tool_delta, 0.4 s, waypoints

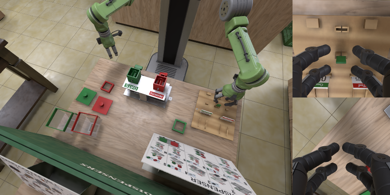R -234 661 594, 0 100 0, 43 -1 -90, 3, tips 18 -10 147, 18 10 147, -18 15 147, -18 -15 147. L 397 715 294, 0 100 0, 93 0 -35, 33, tips 18 24 147, 18 -24 147, -18 -25 147, -18 25 147. Base. Camera 1575, -3 91 40, 100 4 0

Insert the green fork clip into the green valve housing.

R500500500500500500501m500501500r500499499 L500500528500500500501t500500500i500500500m500499500r500501500 B500500500
